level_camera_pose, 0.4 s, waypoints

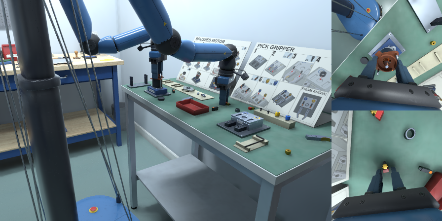R 273 367 1088, 0 100 0, -50 0 -87, 27. L -41 281 1251, 0 100 0, 37 0 93, 52. Base. Camera 380, 0 36 93, 100 -1 0
R568592522500600500450500413027 L490570563500600500537500593052 B500500500

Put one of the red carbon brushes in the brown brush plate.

R568592522500600500451500413007 L490570563500600500537500593067
